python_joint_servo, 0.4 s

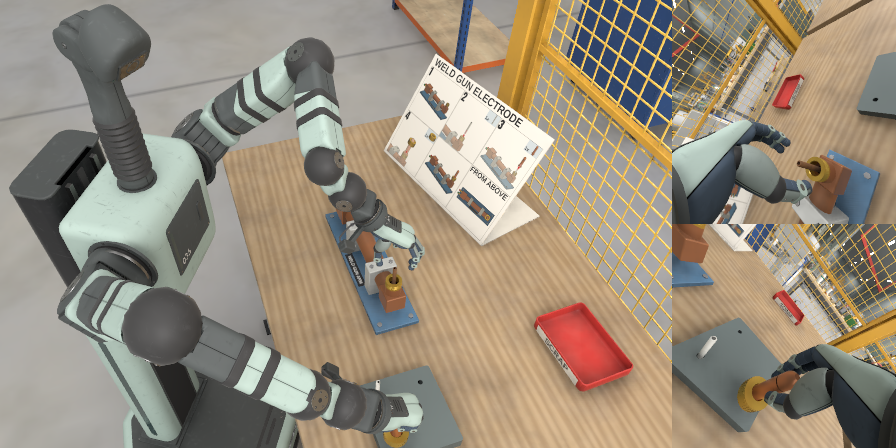R joints 136 24 6 100 -8 -7 -45, 571 -215 955, 3 4 -100, 86 50 5, 12, tips 13 25 104, 19 51 106, 6 47 105, -9 36 47. L joints 130 15 63 108 70 4 9, 515 76 1028, -1 0 -100, -99 -17 1, 49, tips 13 -8 104, 20 -70 106, 5 -71 105, -9 -34 56. Torso joints 724. Base. Camera 580 -648 1909, -17 66 -73, 97 23 -2
right.servo_j([2.380, 0.411, 0.105, 1.751, -0.141, -0.125, -0.778])
right.gripper.move(0.012)
right.move_thumb(0.013, 0.025, 0.104)
right.move_index(0.019, 0.051, 0.106)
right.move_middle(0.006, 0.047, 0.105)
right.move_ring(-0.009, 0.036, 0.047)
left.servo_j([2.276, 0.261, 1.097, 1.877, 1.219, 0.067, 0.158])
left.gripper.move(0.049)
left.move_thumb(0.013, -0.008, 0.104)
left.move_index(0.020, -0.070, 0.106)
left.move_middle(0.005, -0.071, 0.105)
left.move_ring(-0.009, -0.034, 0.056)
torso.move(0.724)
base.move(0.000, 0.000, 0.000)

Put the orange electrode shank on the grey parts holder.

right.servo_j([2.321, 0.413, 0.103, 1.742, -0.162, -0.074, -0.804])
right.gripper.move(0.000)
right.move_thumb(0.014, 0.040, 0.099)
right.move_index(0.018, 0.040, 0.102)
right.move_middle(0.005, 0.042, 0.103)
left.servo_j([2.276, 0.262, 1.097, 1.879, 1.219, 0.067, 0.160])
left.gripper.move(0.050)
left.move_ring(-0.008, -0.034, 0.056)
